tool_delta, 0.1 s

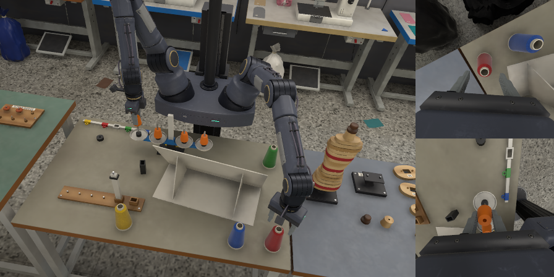R -250 932 1050, 0 100 0, 14 0 99, 32. L 309 953 570, 0 100 1, -78 0 62, 68. Base. Camera 1099, 4 70 71, 100 -6 0

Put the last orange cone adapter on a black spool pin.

R499500505500500500491 L500500500 B500500500
